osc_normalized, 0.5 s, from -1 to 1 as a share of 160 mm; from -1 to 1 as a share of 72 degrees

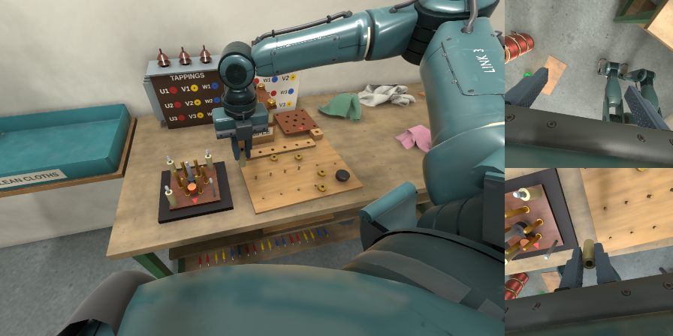R 434 -203 158, 0 0 -100, -27 -96 0, 17. L 332 365 313, 0 0 -100, 0 -100 0, 110. Base. Head -30 48. Camera 98 -40 513, 58 -34 -74, -50 -87 0

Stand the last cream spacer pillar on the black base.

[0.043, 0.482, 0.016, 0.002, 0.000, -0.014, 1.00, 0.000, 0.000, 0.000, 0.000, 0.000, 0.000, -1.00, 0.000, 0.000, 0.000, 0.000, 0.000]
